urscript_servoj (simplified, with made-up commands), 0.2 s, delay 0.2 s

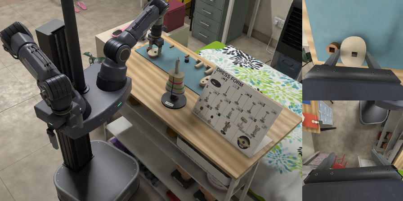R joints 19 -6 2 93 -19 87 -18, 323 -402 432, 0 0 -100, 0 100 0, 110. L joints 79 47 -33 79 37 42 134, -25 696 45, -5 3 -100, 97 -25 -5, 76. Torso joints 583. Base. Camera 980 -887 1320, -40 62 -68, 83 56 3
right: servoj([0.3378, -0.1090, 0.0295, 1.6282, -0.3292, 1.5166, -0.3071])
right: rq_move(0)
left: servoj([1.3769, 0.8179, -0.5795, 1.3729, 0.6475, 0.7344, 2.3313])
left: rq_move(79)
set_torso([0.583])
set_base([0.000, 0.000, 0.0000])

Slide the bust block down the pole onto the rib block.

right: servoj([0.3378, -0.1089, 0.0294, 1.6255, -0.3289, 1.5191, -0.3082])
left: servoj([1.3983, 0.7771, -0.5649, 1.3777, 0.6507, 0.7969, 2.3008])
left: rq_move(85)
set_base([0.000, 0.000, -0.0003])
